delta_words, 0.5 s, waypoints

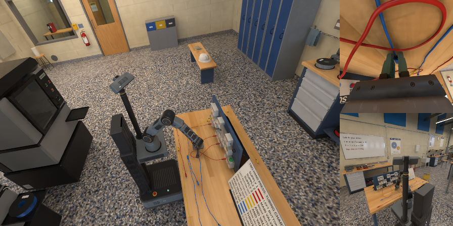R 63 1303 972, 0 92 39, -100 0 -1, 12. Base. Camera 1327, -10 65 75, 99 15 0

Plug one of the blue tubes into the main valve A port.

R left 112 up 88 away 98 tipnear 4 cw 20 tipleft 1 close 11 B500500500
